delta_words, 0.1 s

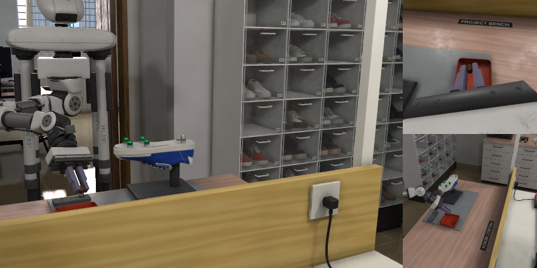R -311 387 1122, 46 64 -62, -72 -14 -68, 14. Camera 479, 0 21 98, 100 -1 0

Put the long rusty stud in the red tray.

R left 4 down 33 near 4 tipaway 2 cw 4 tipright 5 close 14
